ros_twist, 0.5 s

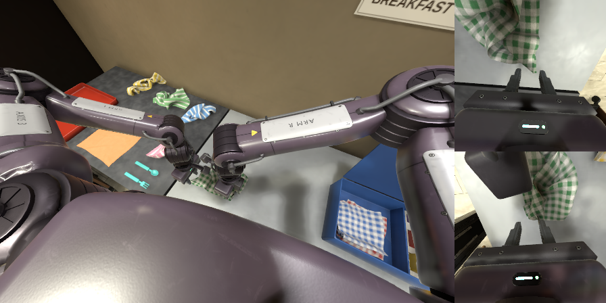R 290 81 113, 0 0 -100, 99 -14 0, 38. L 302 253 49, 0 0 -100, -99 14 0, 38. Base. Head 20 58. Camera 119 26 660, 49 18 -85, 34 -94 0

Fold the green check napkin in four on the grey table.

right_twist: {linear: {x: 0.000, y: 0.000, z: 0.000}, angular: {x: 0.00, y: 0.00, z: 0.00}}
right_gripper: {position: 0.038}
left_twist: {linear: {x: 0.000, y: 0.002, z: -0.063}, angular: {x: 0.00, y: 0.00, z: 0.00}}
left_gripper: {position: 0.038}
cmd_vel: {linear: {x: 0.000, y: 0.000}, angular: {z: 0.000}}
head: {pan: 0.00, tilt: 0.00}
